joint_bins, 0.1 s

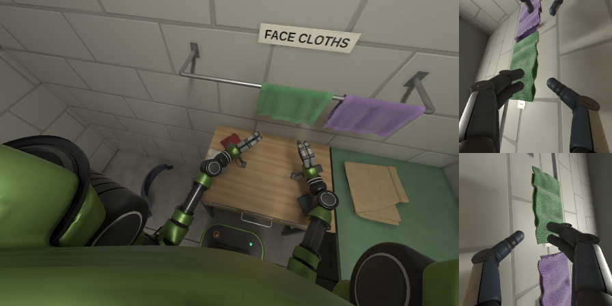R joints 18 -18 112 80 -43 -100, 519 -188 1073, 65 53 55, -64 0 77, 36, tips 0 -27 145, 12 26 146, -12 26 146. L joints -13 -16 113 54 -26 -81, 518 -4 1074, 54 -71 46, 64 0 -77, 36, tips 0 27 145, 12 -26 146, -12 -26 146. Torso joints 648. Base. Head 14 60. Camera 97 8 1638, 48 12 -87, 24 -97 0

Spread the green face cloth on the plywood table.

130 129 127 129 126 127 73 128 128 128 128 128 128 128 128 128 126 128 128 125 129 131 74 128 128 128 128 128 128 128 128 128 128 128 129 128 128 128
